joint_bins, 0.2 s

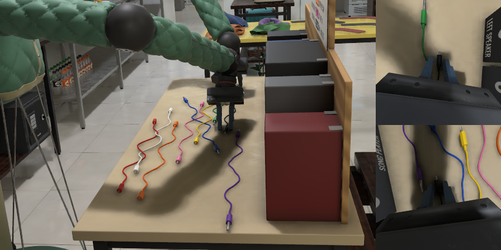R joints 86 16 -110 86 -102 97 -17, 792 -32 17, 0 -50 -87, -100 1 0, 23. L joints -65 146 22 97 83 -57 142, 794 471 19, 7 49 -87, 99 -15 0, 25. Torso joints 685. Base. Camera 946 -1605 567, -16 93 -32, 99 15 -7

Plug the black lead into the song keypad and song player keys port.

128 128 128 128 128 128 128 0 128 128 128 128 128 128 128 0 128 128 128 128
